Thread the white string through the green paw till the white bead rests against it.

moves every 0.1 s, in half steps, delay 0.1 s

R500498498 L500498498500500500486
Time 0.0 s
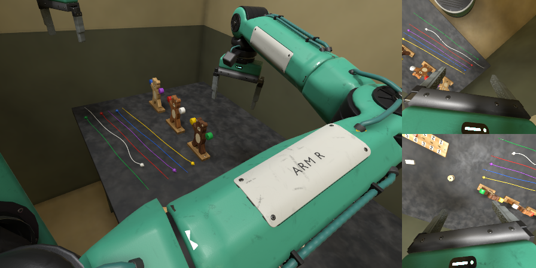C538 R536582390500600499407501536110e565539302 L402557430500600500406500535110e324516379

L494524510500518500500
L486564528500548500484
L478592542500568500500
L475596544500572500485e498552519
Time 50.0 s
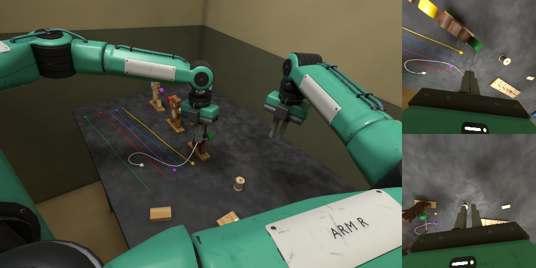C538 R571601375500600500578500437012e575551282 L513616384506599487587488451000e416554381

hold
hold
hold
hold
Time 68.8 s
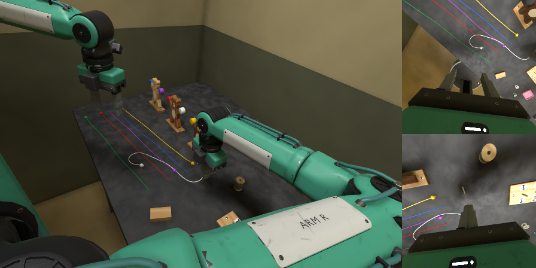C538 R520637363500600500557500418000e573566287 L446591379500600499593500464060e354529392

hold
R498498498
hold
R496498499
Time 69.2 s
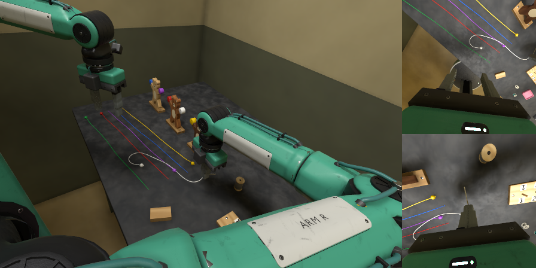C538 R520637363500600500557500418000e573566287 L446591379500600499593500464060e354529392

hold
hold
hold
hold
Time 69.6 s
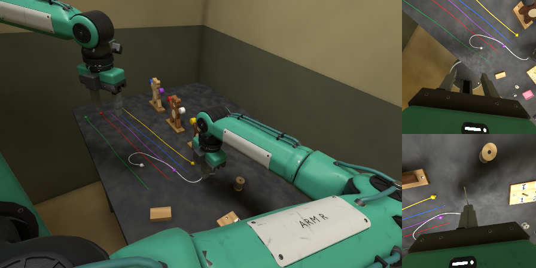C538 R520637363500600500557500418000e573566287 L446591379500600499593500464060e354529392

hold
R483454508500492500500
R467412519498484502500e489462533
R457410530497478503500
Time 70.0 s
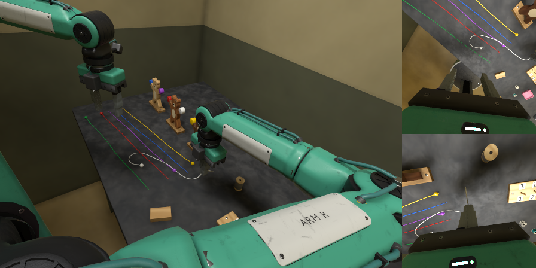C538 R518630364499600500560500420000e573565288 L447591379500600499593500464060e354529392

R454430535495476503500
R463448537495478505500 L498500500
R473462537497480505500
R483478534497482503500
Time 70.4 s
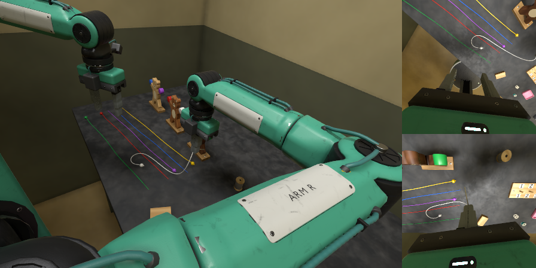C538 R510617372496600496572500431000e568558298 L446591379500600499593500464060e354529392

R491492533497484503500
R506500529498490502500
R519504522500496500500
R517504511
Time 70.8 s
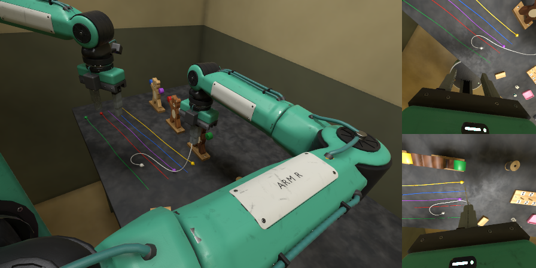C538 R510615379495600493579500438000e564558305 L446591379500600499593500464060e354529392

hold
hold
hold
hold
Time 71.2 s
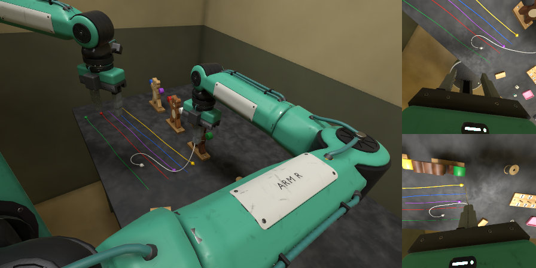C538 R511616380495600493579500438000e564558305 L446591379500600499593500464060e354529392

hold
hold
R500498498
R502498498
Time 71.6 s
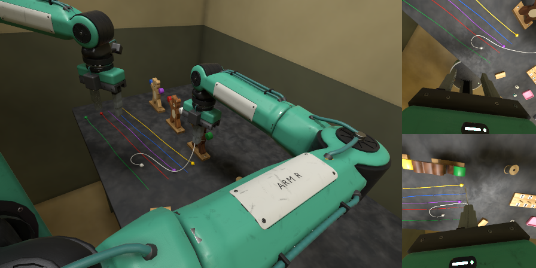C538 R511616380495600493579500438000e564558305 L446591379500600499593500464060e354529392

hold
hold
hold
hold
